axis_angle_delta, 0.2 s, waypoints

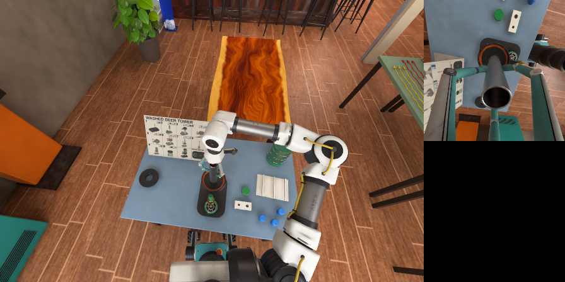R 440 -20 318, -2 1 -100, -89 45 2, 38, tips 0 -24 198, 22 13 199, -22 13 199. Base. Camera 114 -7 1110, 53 -1 -85, -2 -100 0

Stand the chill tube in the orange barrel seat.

position: 0.0 0.0 0.1; gripper: 3.8; thumb: 0.0 -0.1 0.0; index: 0.1 0.1 0.0; middle: -0.1 0.0 0.0
base: 0.0 0.0 0.0
